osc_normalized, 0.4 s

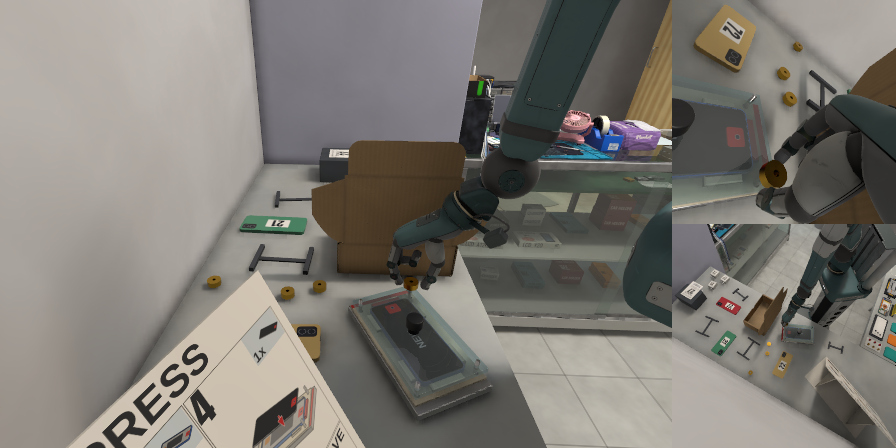R 398 239 56, -1 0 -100, 84 54 0, 17, tips 14 24 124, 17 68 125, 7 45 69. Base. Camera 78 664 452, 68 -55 -49, -62 -78 1

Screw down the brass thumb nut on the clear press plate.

[0.000, 0.000, 0.000, 0.000, 0.000, 0.000, 0.93, -0.059, 0.067, 0.001, 0.059, -0.065, -0.002, 0.000, 0.000, 0.000, 0.000, 0.000, 0.000]
